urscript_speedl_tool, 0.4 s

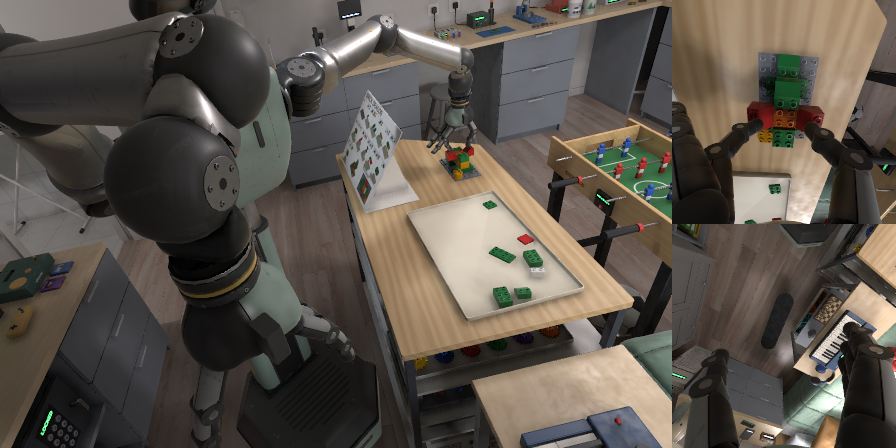R -120 347 215, 0 100 0, 72 0 69, 126, tips 0 -75 145, 23 74 147, 0 74 147, -23 74 147. L 318 733 1331, 0 100 0, 99 0 16, 47, tips 0 33 146, 23 -102 129, 0 -32 149, -23 -101 130. Base. Camera 1631, -11 60 79, 99 17 0

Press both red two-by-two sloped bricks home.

speedl(in_tool([0.000, -0.001, 0.000, 0.00, 0.00, 0.00]), a=5) # right
rq_move(0) # right
set_thumb([0.000, 0.000, 0.000]) # right
set_index([0.000, 0.000, 0.000]) # right
set_middle([0.000, 0.000, 0.000]) # right
set_ring([0.000, 0.000, 0.000]) # right
speedl(in_tool([-0.001, -0.001, -0.017, 0.00, 0.00, 0.00]), a=5) # left
rq_move(161) # left
set_thumb([0.000, -0.043, -0.005]) # left
set_index([0.000, 0.000, 0.000]) # left
set_middle([0.000, 0.049, -0.005]) # left
set_ring([0.000, 0.000, 0.000]) # left
set_base([0.000, 0.000, 0.000])
